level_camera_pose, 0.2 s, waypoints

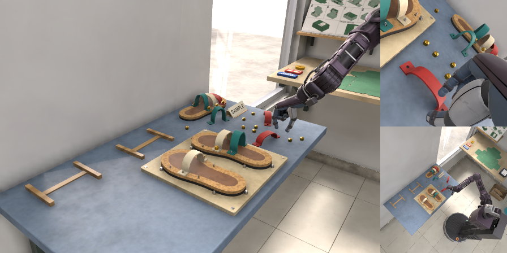R 298 454 936, -2 100 1, -80 -2 60, 13, tips 13 21 105, 12 57 106, 6 37 62, -8 34 56, -18 33 49. Base. Camera 513, 1 44 90, 100 -2 0
R574613484498600501420498560013t500500500i500500500m500500500r500500500l500500500 B500500500

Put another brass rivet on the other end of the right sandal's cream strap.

R582618487498600501420498560013r500500499l499500499
